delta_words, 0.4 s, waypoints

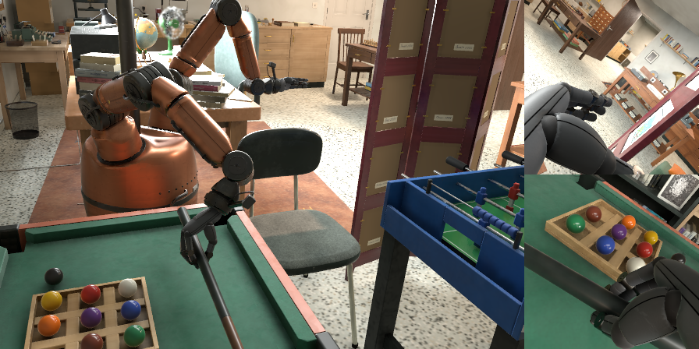R -104 544 800, 13 93 -34, -93 -1 -38, 3, tips 14 30 102, 18 47 105, 4 45 103, -10 47 101. L 189 354 1815, 99 -2 -17, -17 -8 -98, 81, tips 13 10 103, 18 -89 104, 3 -89 105, -11 -90 102. Camera 1359, 2 39 92, 100 -5 0

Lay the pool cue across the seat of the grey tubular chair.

R left 3 up 25 away 7 tipnear 12 tipright 5 close 3t503526488i498479491m500493497r500499499 L right 0
